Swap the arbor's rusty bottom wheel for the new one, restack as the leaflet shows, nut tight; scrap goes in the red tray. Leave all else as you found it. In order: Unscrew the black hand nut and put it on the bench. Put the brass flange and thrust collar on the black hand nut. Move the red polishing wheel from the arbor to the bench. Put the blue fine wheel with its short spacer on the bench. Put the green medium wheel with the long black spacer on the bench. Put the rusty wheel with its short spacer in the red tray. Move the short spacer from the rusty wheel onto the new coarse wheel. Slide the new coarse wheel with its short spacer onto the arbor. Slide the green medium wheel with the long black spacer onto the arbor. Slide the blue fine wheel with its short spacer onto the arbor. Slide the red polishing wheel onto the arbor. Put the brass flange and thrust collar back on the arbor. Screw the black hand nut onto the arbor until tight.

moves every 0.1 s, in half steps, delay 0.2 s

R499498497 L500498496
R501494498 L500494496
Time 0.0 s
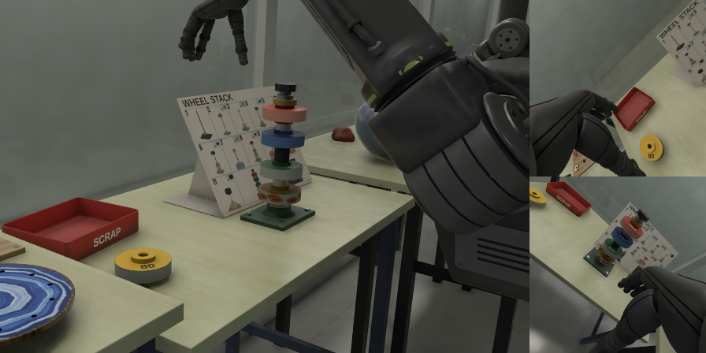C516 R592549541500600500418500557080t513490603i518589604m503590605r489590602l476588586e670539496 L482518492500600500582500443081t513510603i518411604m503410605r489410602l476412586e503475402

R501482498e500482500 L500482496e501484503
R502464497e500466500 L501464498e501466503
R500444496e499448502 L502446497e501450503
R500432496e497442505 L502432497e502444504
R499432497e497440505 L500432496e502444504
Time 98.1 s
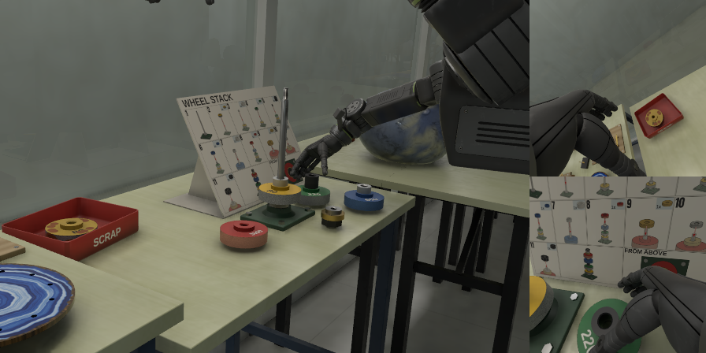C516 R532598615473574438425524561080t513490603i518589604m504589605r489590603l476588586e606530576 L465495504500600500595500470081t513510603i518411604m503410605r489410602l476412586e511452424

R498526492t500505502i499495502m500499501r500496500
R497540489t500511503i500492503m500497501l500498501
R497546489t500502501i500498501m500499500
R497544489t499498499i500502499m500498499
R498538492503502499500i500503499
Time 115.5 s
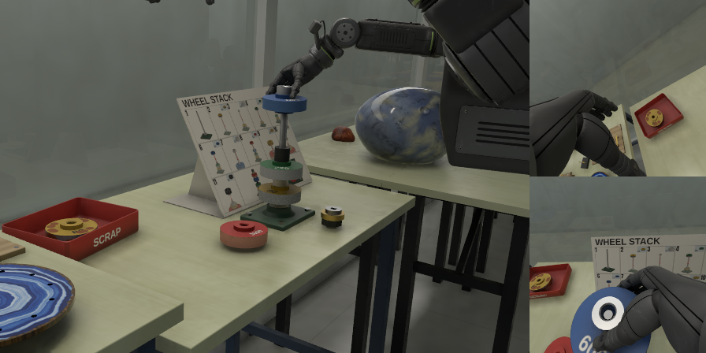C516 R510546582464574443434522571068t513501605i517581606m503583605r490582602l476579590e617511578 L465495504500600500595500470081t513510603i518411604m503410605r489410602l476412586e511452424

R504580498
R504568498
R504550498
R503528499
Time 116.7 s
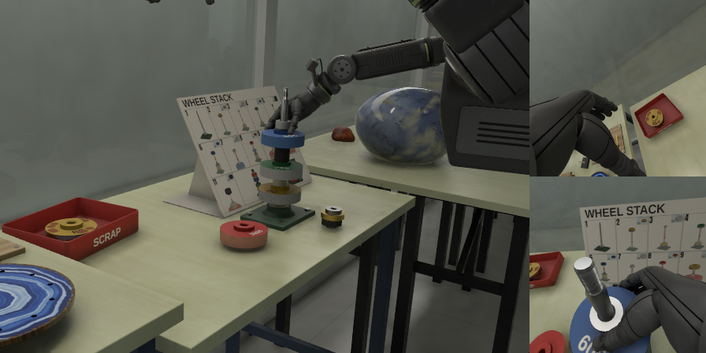C516 R511565582463573443435524572068t513500605i517580606m503582605r490581602l476579590e615510578 L465495504500600500595500470081t513510603i518411604m503410605r489410602l476412586e511452424

R502494497t500499501i500502500m500502500r500502500l500502499
R508480502500502500500t500499501i500502500m500502500r500502500l500503499
R520464509500504500500t500499500i500502500m500503500r500503500l500503499
R545452519500510500500t501495499i500504499m500505500r500507500l500506497e555556476
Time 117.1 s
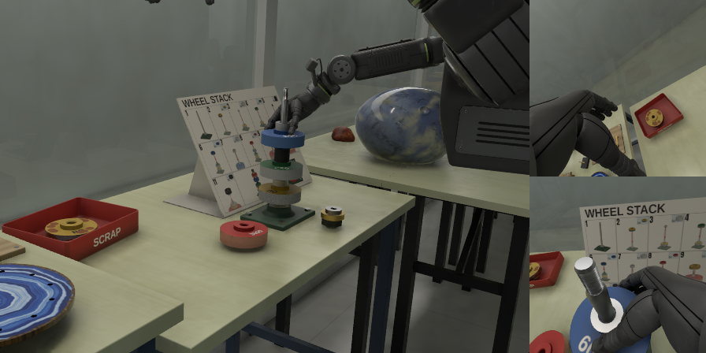C516 R510565582464573443435524572073t513497605i517583606m503584606r490583602l476580590e614510578 L465495504500600500595500470081t513510603i518411604m503410605r489410602l476412586e511452424

R574456524501516498500t500493498i500504499l500507496
R600480514501520498500
R615512497500522500500i500502499
R611546465500522500500e595594412
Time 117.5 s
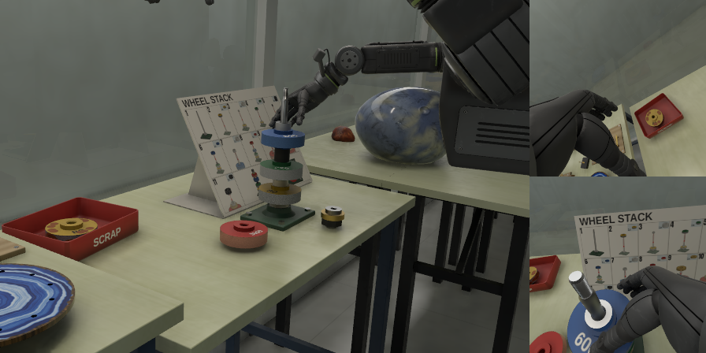C516 R516559585461574445439524575080t513493604i518587605m503589606r490589602l476586587e622517575 L465495504500600500595500470081t513510603i518411604m503410605r489410602l476412586e511452424

R593568436500520500500e584590403
R564580410501516498500i500503499e565576411
R537584392501514498500l500499501
R508582382499512497500
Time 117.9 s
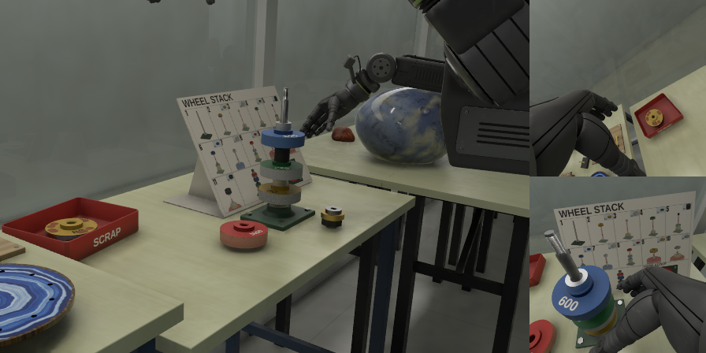C516 R533564582454574450449524582080t513490603i517585605m503590606r490590602l476589585e638533562 L465495504500600500595500470081t513510603i518411604m503410605r489410602l476412586e511452424

R485576378498510499500
R461568380
R441562387500504500500
R421554397
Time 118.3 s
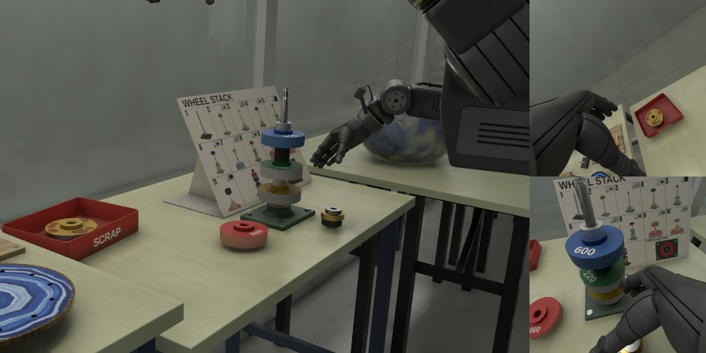C516 R537578564451574454456524586080t513490603i517588605m503590606r490590602l476588586e643544550 L465495504500600500595500470081t513510603i518411604m503410605r489410602l476412586e511452424

R405548408
R388544426500496500500
R378540443500494500500
R372534465500492500500
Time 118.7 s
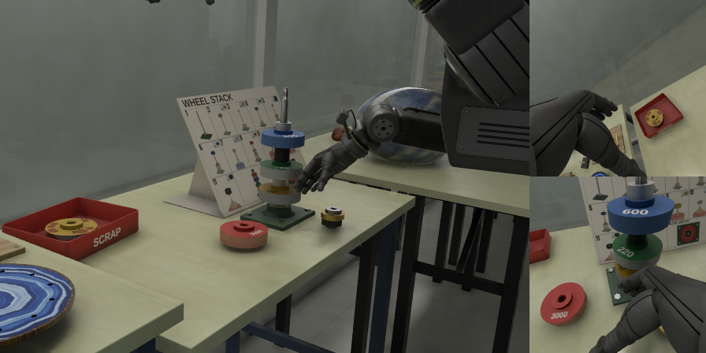C516 R525588547451574455457524587080t513490603i517588605m503590606r490590602l476587586e632558546 L465495504500600500595500470081t513510603i518411604m503410605r489410602l476412586e511452424

R376530483500492500500
R394526499500492500500
R422520508502492501500
R456512509
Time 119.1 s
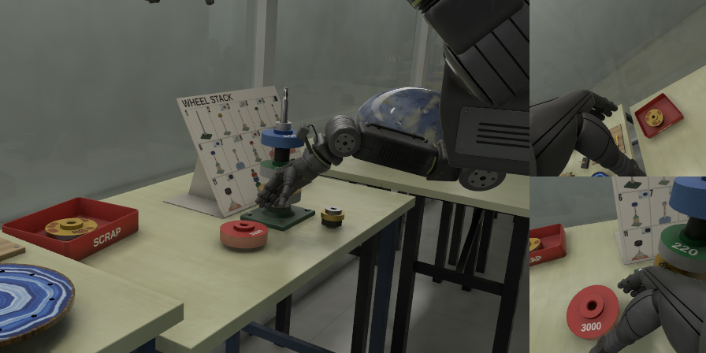C516 R504595540452574453454524586080t513490603i517588605m503590606r490590602l476587586e611569544 L465495504500600500595500470081t513510603i518411604m503410605r489410602l476412586e511452424

hold
R496502502500500500500
hold
hold
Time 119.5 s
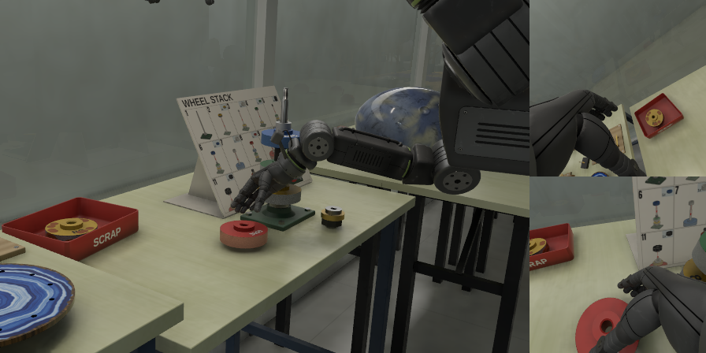C516 R494598541454575452451524584080t513490603i517588605m503590606r490590602l476587586e602571544 L465495504500600500595500470081t513510603i518411604m503410605r489410602l476412586e511452424

hold
hold
R501498498
R500498500
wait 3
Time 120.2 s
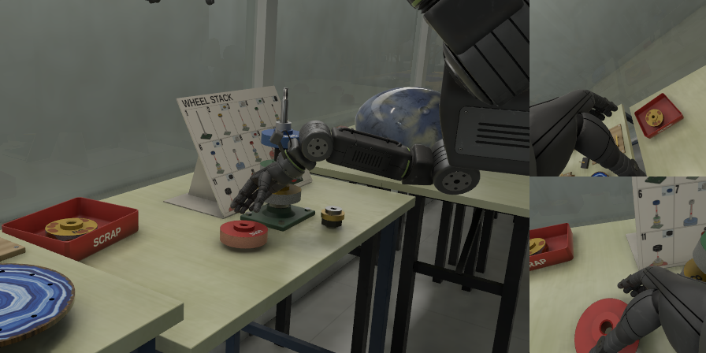C516 R494598541454575452451524584080t513490603i517588605m503590606r490590602l476587586e601571544 L465495504500600500595500470081t513510603i518411604m503410605r489410602l476412586e511452424

hold
R499512495t500501500i500499500r500496500l500498501
R496526491t500509502i500495501m500497500
R494540490t500501500i500499500m500498499l500499500
R494546490t500501500m500497499l500499500
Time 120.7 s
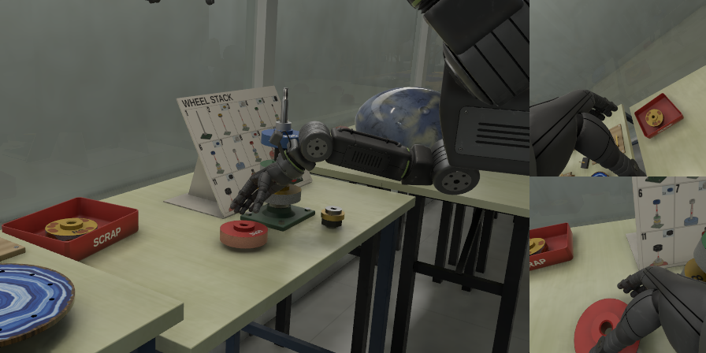C516 R494599541454575452451524584080t513491604i517586605m503590606r490588602l476586587e601571544 L465495504500600500595500470081t513510603i518411604m503410605r489410602l476412586e511452424

R495544493m500498500
R496538491
R499526495l500501500
hold
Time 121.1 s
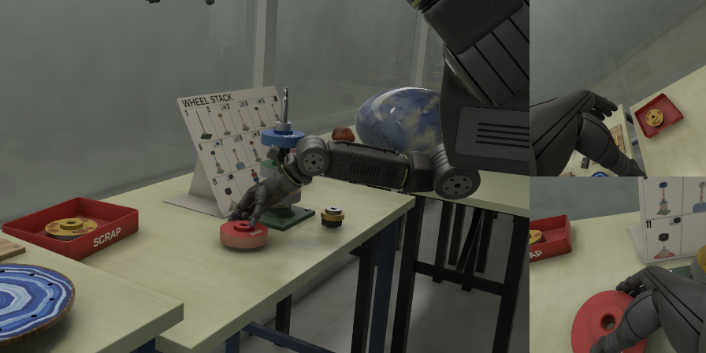C516 R492606540454574452451524584078t513493604i517582606m503586605r490586602l476585587e601573541 L465495504500600500595500470081t513510603i518411604m503410605r489410602l476412586e511452424

Ri500503499
hold
Ri500504498r498500501
hold
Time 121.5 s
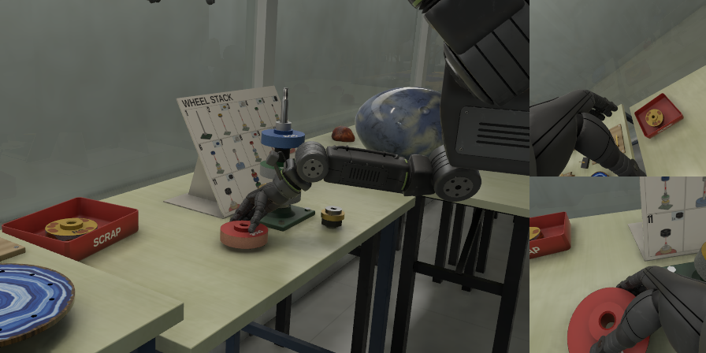C516 R492609540454575452451523584079t513493604i517584606m503586605r491586602l476586587e600574540 L465495504500600500595500470081t513510603i518411604m503410605r489410602l476412586e511452424

R500502496t500508501i500499499m500495500r498493501l500498501
Rt500512501i500493500m500489500r498488500l501494503
R500502493t500504501i500496500m500489500l501494503
Rt500512501i500499500m500500501r499501500l500498501
Rt500526500i500496501m500498500r500505500
Rt501537498i500489502m500494500
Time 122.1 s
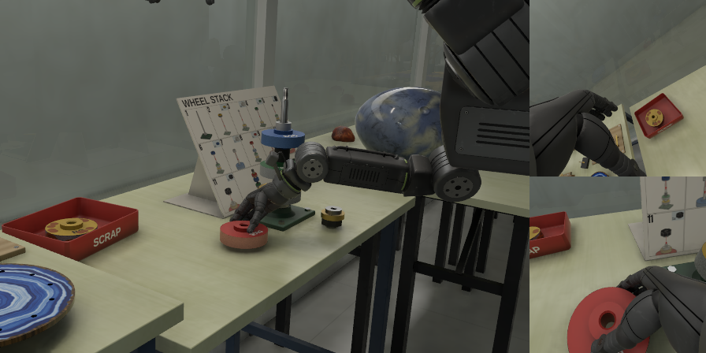C516 R492609539454575452451524584071t513496604i517579606m503580605r490578602l477581589e600574540 L465495504500600500595500470081t513510603i518411604m503410605r489410602l476412586e511452424

Rt500533498i500487502m500491500r500496500
Rt499532497i499484502m500487500r500495501l500499500
R500500500r500495501
R501496498r500495501
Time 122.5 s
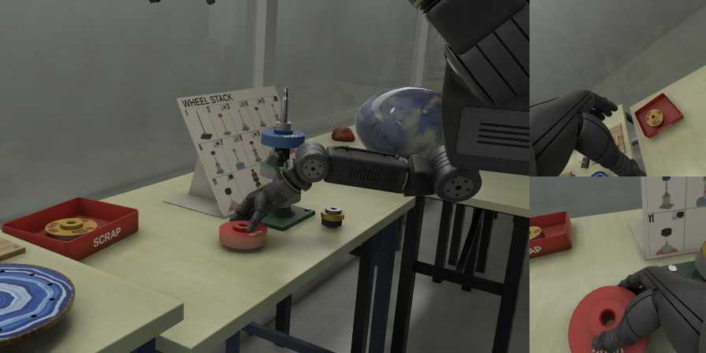C516 R492608539454575452451524584069t514501605i518581606m503583605r490582602l477580590e600574540 L465495504500600500595500470081t513510603i518411604m503410605r489410602l476412586e511452424

R501492498m501489499r500496500
R501488498
R501476498500498500500
R501460498500496500500e497486521
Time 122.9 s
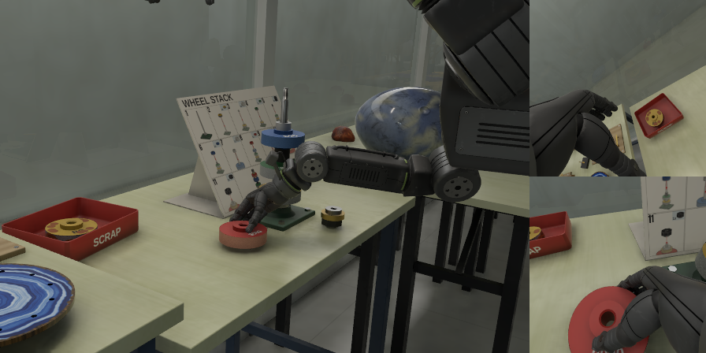C516 R492608539454575452451524584068t513501605i517580607m503582605r490581602l477577591e600574540 L465495504500600500595500470081t513510603i518411604m503410605r489410602l476412586e511452424

R502434501500490500500
R502406504499482502500
R507384508499476502500
R512370511499472502500
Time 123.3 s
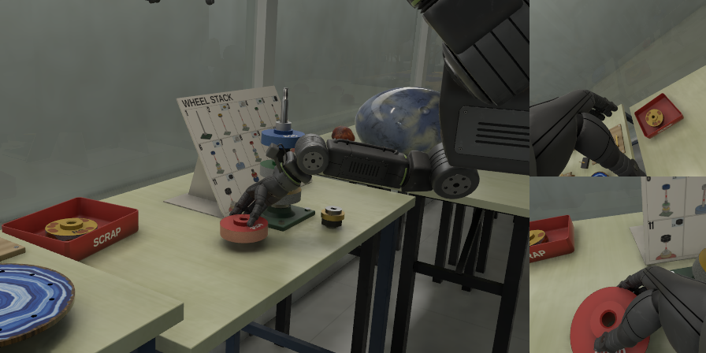C516 R492603539455575451450524583068t511501605i517580607m503583605r490582602l477577591e600572542 L465495504500600500595500470081t513510603i518411604m503410605r489410602l476412586e511452424

R518364517500472500500i499485501m500488500r502494501
R523362520500474500500e494424587
R525362524498478499500e502396600
R529362526498480499500e508378602
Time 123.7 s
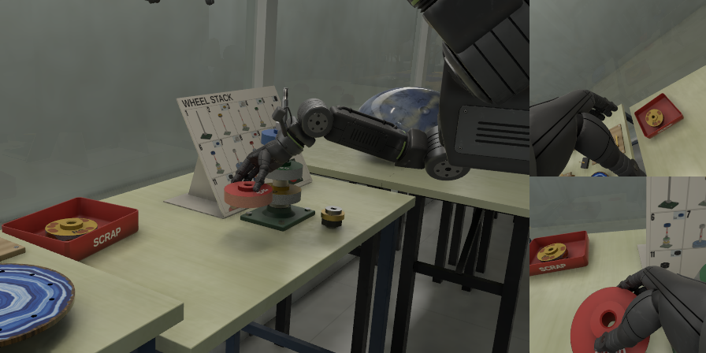C516 R494584541461574445439524575068t511501605i517580607m503583605r490582602l477577591e599565553 L465495504500600500595500470081t513510603i518411604m503410605r489410602l476412586e511452424

R531362530497484501500t503532497r501495500e516366592
R532364532497486501500e518378573
R533366535e522380559
R531366539498494499500e521384547
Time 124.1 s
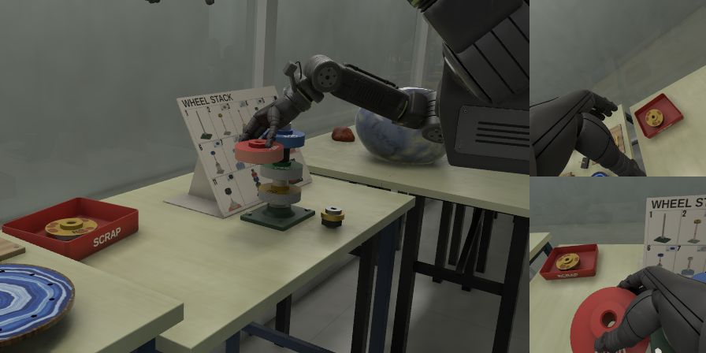C516 R498562545468574441431524568068t511501605i517580606m503583605r490582602l477577591e600547569 L465495504500600500595500470081t513510603i518411604m503410605r489410602l476412586e511452424

R528368548e522382538
R524372558500500500500e519392527
R522388573499504502500e520412516
R520410590499508502500
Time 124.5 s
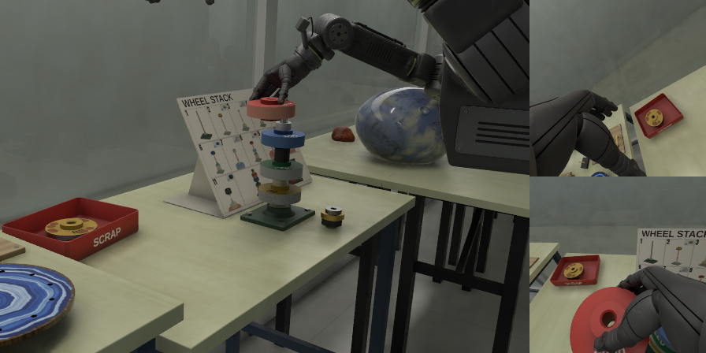C516 R503541552471574439428525565068t512501605i517580606m503583605r490582602l477578591e604528577 L465495504500600500595500470081t513510603i518411604m503410605r489410602l476412586e511452424

R521444604499510502500
R525480612500514500500
R528506599500514500500e522512494
R528518579500512500500e516526493
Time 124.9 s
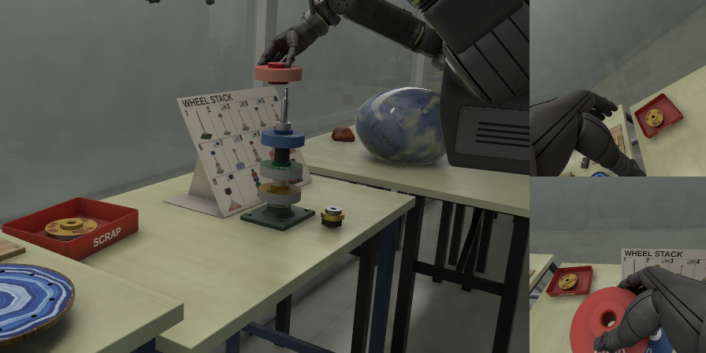C516 R506526566468573439430525567068t512501605i517580606m503583605r490582602l477578591e608515579 L465495504500600500595500470081t513510603i518411604m503410605r489410602l476412586e511452424

R521516551500510500500
R514510527
hold
Rt503531497i498485501r501494501
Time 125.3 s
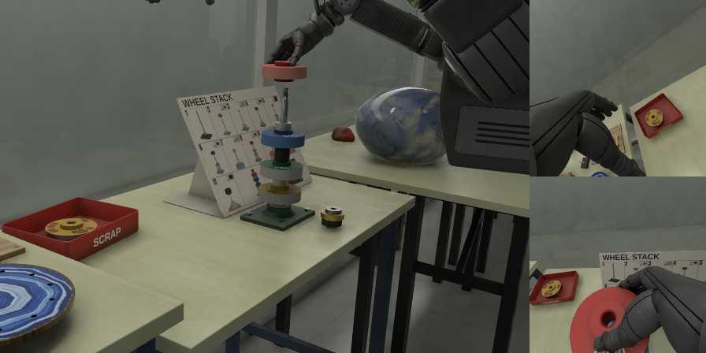C516 R510527581464573441434525571068t512501605i517580606m503583605r490582602l477578591e611518578 L465495504500600500595500470081t513510603i518411604m503410605r489410602l476412586e511452424

hold
hold
hold
hold
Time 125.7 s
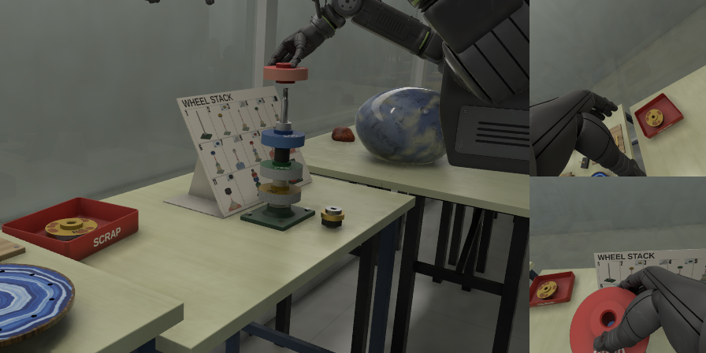C516 R510528582463573442435525572068t513501605i517580606m502582605r490581602l477578591e611519578 L465495504500600500595500470081t513510603i518411604m503410605r489410602l476412586e511452424

R504494493
hold
hold
hold
hold
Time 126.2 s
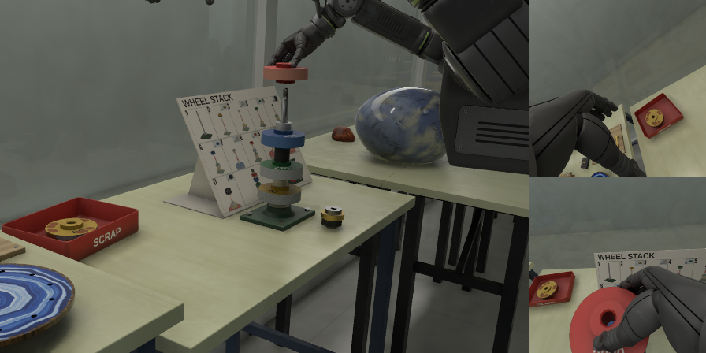C516 R510528582463573442436525572068t513501605i516581606m502582605r490581602l477578591e611520578 L465495504500600500595500470081t513510603i518411604m503410605r489410602l476412586e511452424

R504504498501500503500
R505512499502500504500e507516495
R505520499502500504500t500531497r501495500e510516494
R505526499e512510495
R504536498e510516494
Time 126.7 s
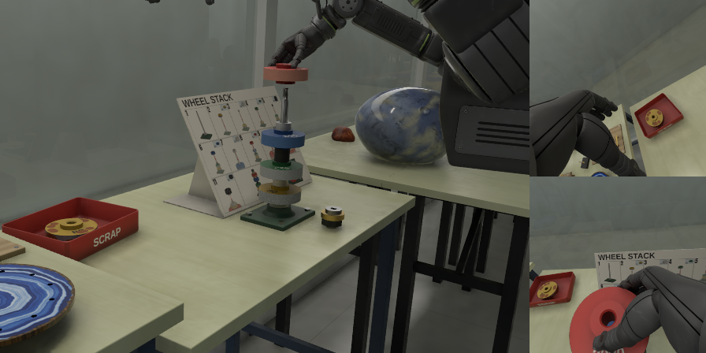C516 R510529582463573442435524572068t513501605i516581606m502582605r490581602l477578591e611521578 L465495504500600500595500470081t513510603i518411604m503410605r489410602l476412586e511452424

R504546498e509524492
R502554497500502500500e508528491
R502558497
R504562498500504500500
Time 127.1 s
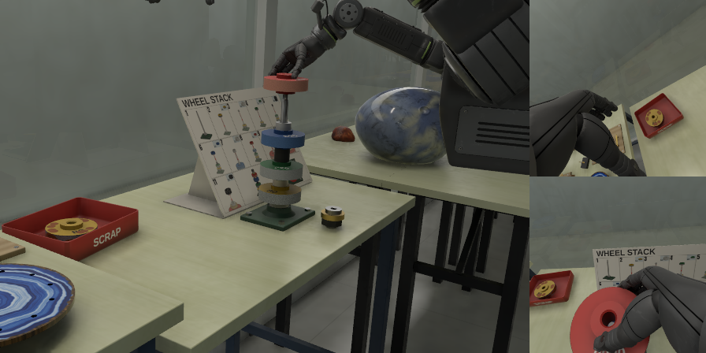C516 R511535582462573443435523572068t512501605i516581606m502583605r490582602l477578591e613524577 L465495504500600500595500470081t513510603i518411604m503410605r489410602l476412586e511452424

R504560498
R504552498
R502540497
R502522497502502501500
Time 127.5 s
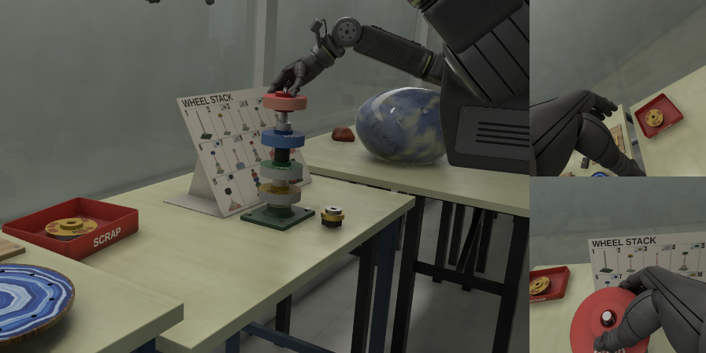C516 R511545582461573443436523573068t512501605i516580606m502583605r491582602l477578590e614530574 L465495504500600500595500470081t513510603i518411604m503410605r489410602l476412586e511452424

hold
hold
hold
R502500497
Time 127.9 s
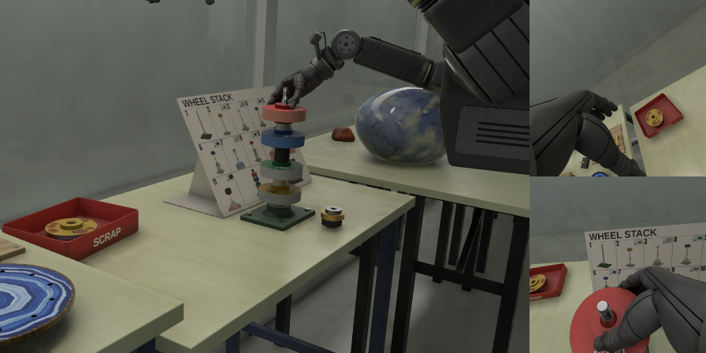C516 R511550582460573444437522574068t512501605i516580606m502582605r491581602l477578590e615533573 L465495504500600500595500470081t513510603i518411604m503410605r489410602l476412586e511452424

hold
Rt500516500i500492501m501494500r500497501l500501500
Rt499500500i499500500m500500501r499500500l500501500
Rt500499500i500501500m500501500r500501500
R502498497t500499500i500501500m500502500r500502500l500501499
R505488499t500499501i500501500m500502500r501502500l500502499
R510472503501500498500t500498501i500502500m500503500r500503500l500504498
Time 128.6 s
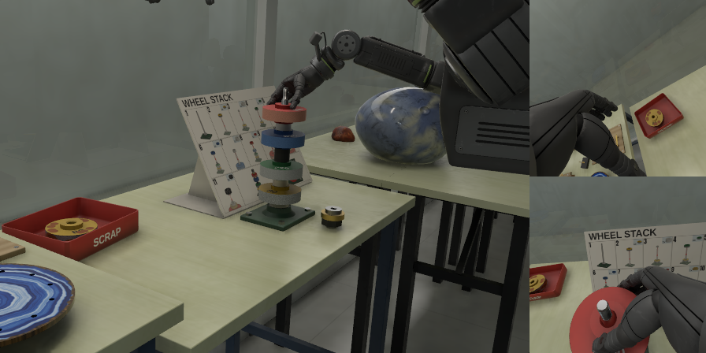C516 R511551582460573444437522574072t513499605i517582606m502584605r490583602l477578590e615533573 L465495504500600500595500470081t513510603i518411604m503410605r489410602l476412586e511452424

R524462514506498497500t500493499i500504499m500505500r500505500l499508496
R542462527513498494500t500493498i501504499r499505500
R563486534519496490500m501502500r499504500l499506497e531498490
R579520532526494487500t500497499i501502499l499505497e549508480
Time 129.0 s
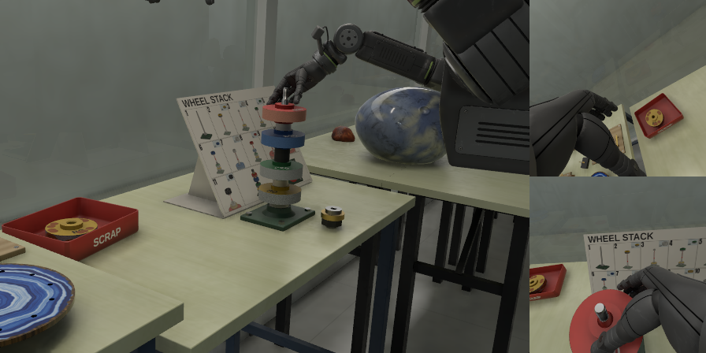C516 R513547584461574445437522574080t513494605i517586605m502589605r491587602l477581589e616532573 L465495504500600500595500470081t513510603i518411604m503410605r489410602l476412586e511452424

R587556518530492485500l499505497e564510470
R586580495531490483500e570522459
R580594470532490481500i500503499
R570598448533488480500
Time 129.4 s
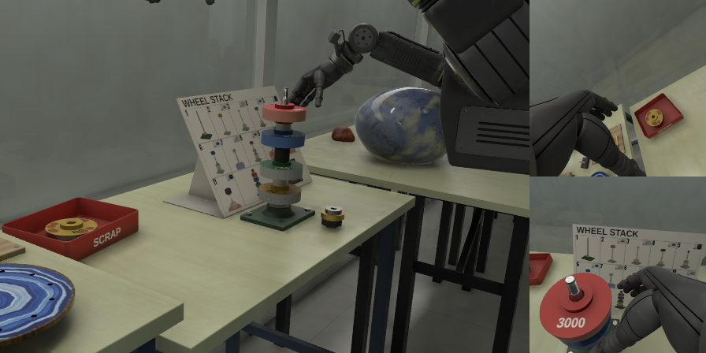C516 R525551589468583455436516575080t513490603i518586605m503590605r490590602l477584588e622533570 L465495504500600500595500470081t513510603i518411604m503410605r489410602l476412586e511452424

R560598433534486481500
R550598422534484481500
R540602419533482482500
R532606421532480481500e526528459
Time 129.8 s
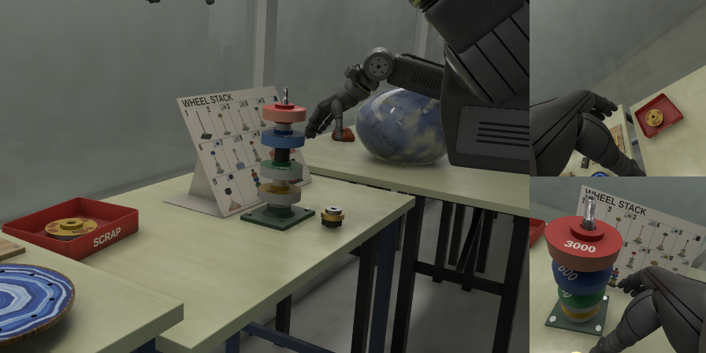C516 R537568582480593470432509573080t513490603i518588605m503590605r490590602l477585587e633539562 L465495504500600500595500470081t513510603i518411604m503410605r489410602l476412586e511452424

R523612432532478481500
R515614446531478483500
R508604463530480485500
R504584477523484488500
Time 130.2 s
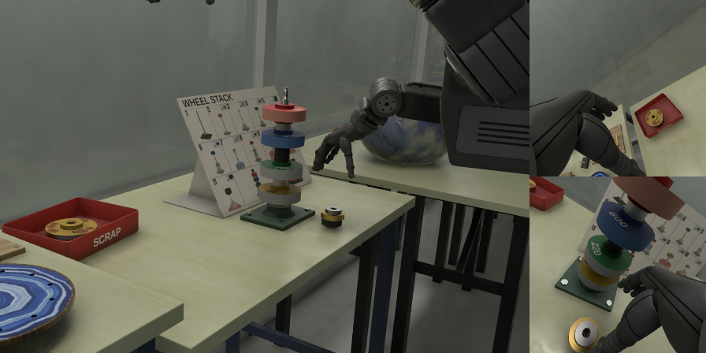C516 R542586570493599487425503566080t513490603i518588604m503590605r490590602l477585587e639544555 L465495504500600500595500470081t513510603i518411604m503410605r489410602l476412586e511452424

R503556488516488493500
R502530492
hold
hold
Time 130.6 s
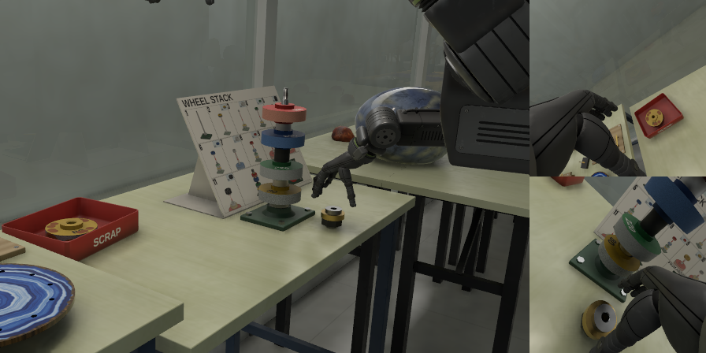C516 R543600567500600499420500560080t513490603i518588604m503590605r490590602l477585587e637548552 L465495504500600500595500470081t513510603i518411604m503410605r489410602l476412586e511452424

R501498498
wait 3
R500498500
hold
R500498500
hold
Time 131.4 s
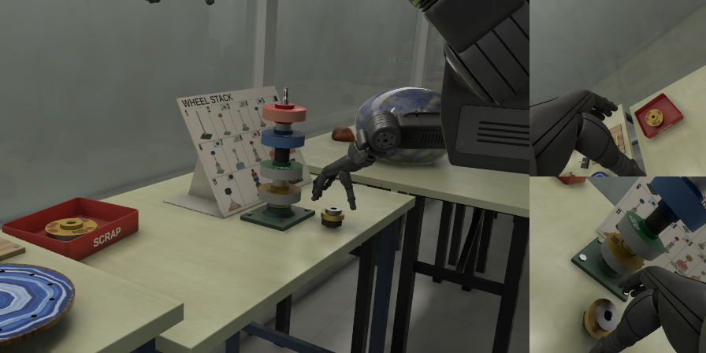C516 R543601567500600500419500559080t513490603i518588604m503590605r490590602l477585587e637549551 L465495504500600500595500470081t513510603i518411604m503410605r489410602l476412586e511452424

hold
R501510498t500509501i500495501m500494500r500494500l500496502
R502522497i500495501m500490500
R502532497i500496500m500495500r500495500
R502532497i500500499m500496500r500495500
R501526498i500502499m500498500
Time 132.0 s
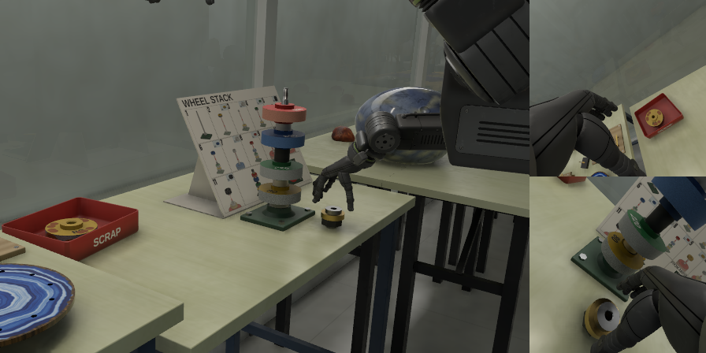C516 R543602567500600500419500559074t513497604i517582606m503584605r490585602l477581589e637549551 L465495504500600500595500470081t513510603i518411604m503410605r489410602l476412586e511452424

R503518499i500503498r500497500
R503510499i500504498
Ri500504498
Rt500503501i500507498
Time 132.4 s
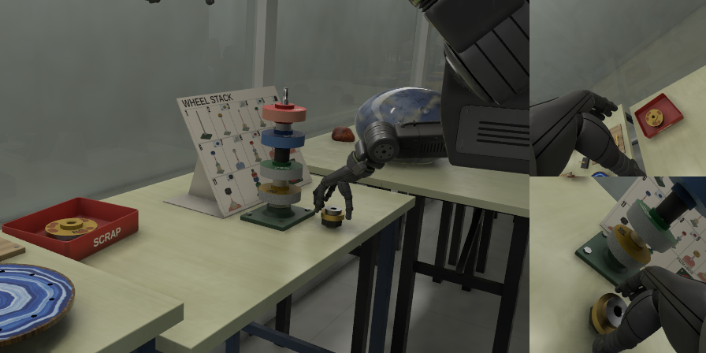C516 R543607567500600500419500559068t513499604i517579607m503580605r490581602l477580590e637551550 L465495504500600500595500470081t513510603i518411604m503410605r489410602l476412586e511452424

R501498498501502498500t500510501i500503499m500498500
Rt500499500i501503499m500499500
hold
Rt500495499i500503498m500501500
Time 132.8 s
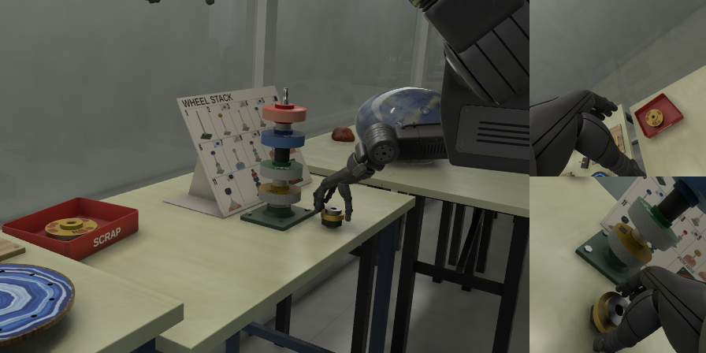C516 R543608567500600500419500559065t513502605i517581607m503580605r490580602l477580590e637551549 L465495504500600500595500470081t513510603i518411604m503410605r489410602l476412586e511452424

hold
Rt500505500i500498498m500495500r500494500l500496502
Rt500511500i500496498m500489500r500489500l500491502
Rt500513500i500508498m500488500r500488500l500488501
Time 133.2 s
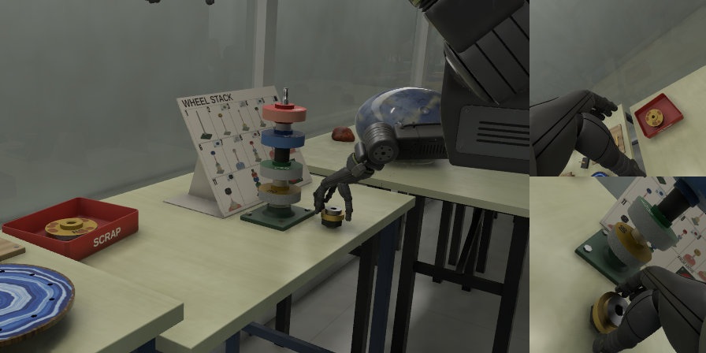C516 R543608567501600500420501560067t513499604i517579607m503579605r490580602l477580590e636552549 L465495504500600500595500470081t513510603i518411604m503410605r489410602l476412586e511452424

Rt500512500m500488500r500488500l500489500
Rt500505500i500495500m500499500r500499500l499500500
Rt501517498i500481500m500497499l500504500
Rt502529494i500477499m500493498
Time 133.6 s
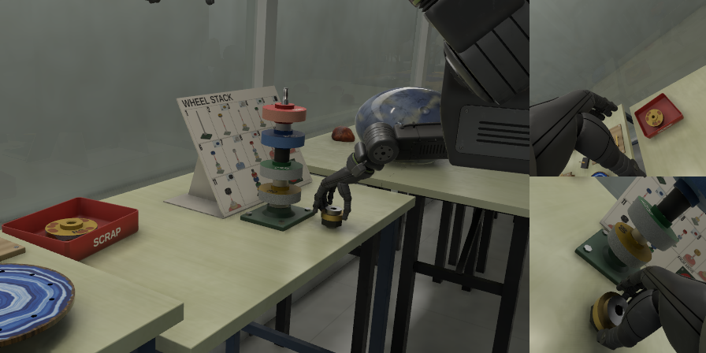C516 R543608567501600500420501560056t513509605i517586605m503569606r490567602l477567592e636552549 L465495504500600500595500470081t513510603i518411604m503410605r489410602l476412586e511452424

Rt502528494i500485499m500490498
R501488498t502529492i500483498m501485497r500499500l500499500e501490510
R501468498500498500500t502529492m501484497r500496500l500496500
R502436504500496500500r500495500l500496500
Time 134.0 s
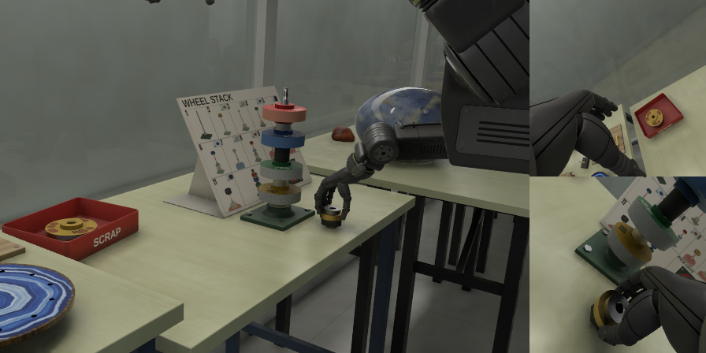C516 R543608567501600500420501560046t513513605i517572606m503571606r490569602l477571592e636552549 L465495504500600500595500470081t513510603i518411604m503410605r489410602l476412586e511452424

R504404514500492500500i499483498
R504380525502488501500
R504368537500484500500
R499362546500484500500
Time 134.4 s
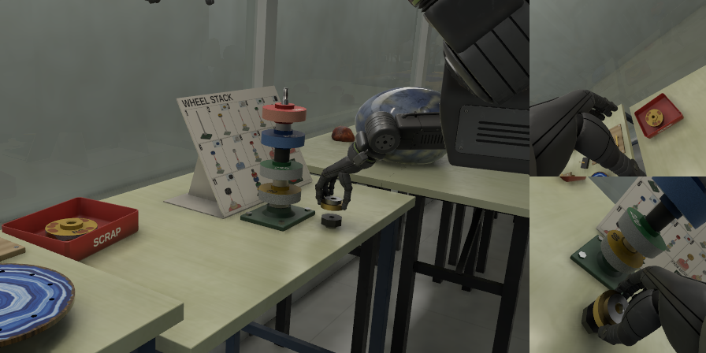C516 R543600568500600500419500558046t513513605i518571606m503571606r490565602l477567592e638547553 L465495504500600500595500470081t513510603i518411604m503410605r489410602l476412586e511452424

R494362550500484500500
R484362551500486500500t501530491
R476362549500486500500
R468362544500486500500e457450551
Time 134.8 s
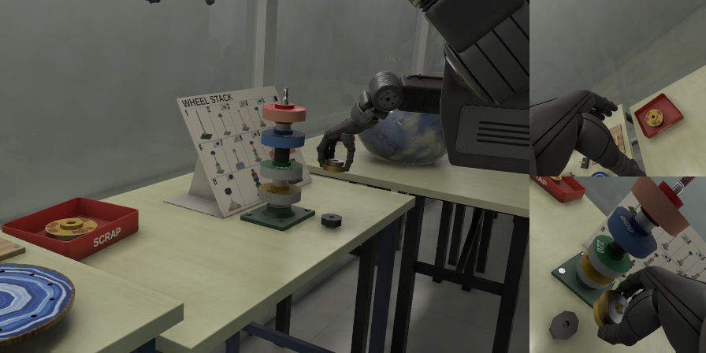C516 R543578576500600500414500551046t514513605i518571606m503571606r490564602l477566592e639536559 L465495504500600500595500470081t513510603i518411604m503410605r489410602l476412586e511452424

R461362535502488501500e446446554
R452364528502488501500e437436556
R442366517502490501500e430424557
R430372506500490500500e422408554
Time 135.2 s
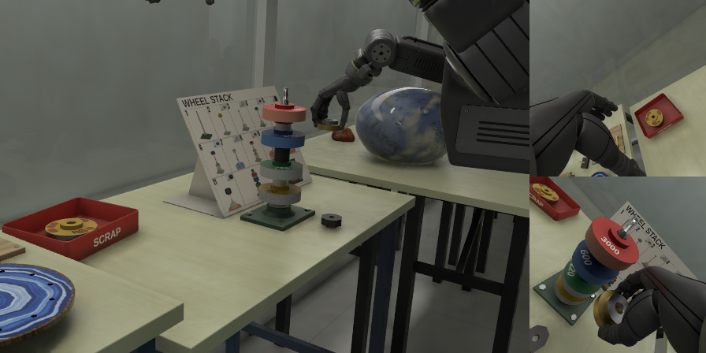C516 R539556584500600500410501544046t513513605i518571606m503571606r490564602l477566592e633528567 L465495504500600500595500470081t513510603i518411604m503410605r489410602l476412586e511452424

R417382491500490500500
R412410477502490501500
R414448462502492501500
R427488458502494501500
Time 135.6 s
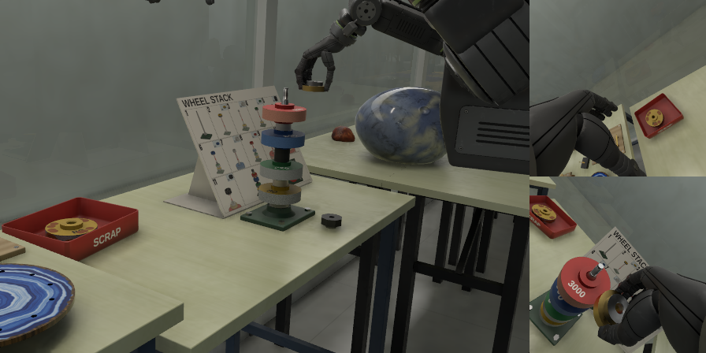C516 R528536586501600499408501539046t513513605i518571606m503571606r490564602l477566592e621515576 L465495504500600500595500470081t513510603i518411604m503410605r489410602l476412586e511452424

R446518462
R467528474499496502500
R486522485t500530492
hold
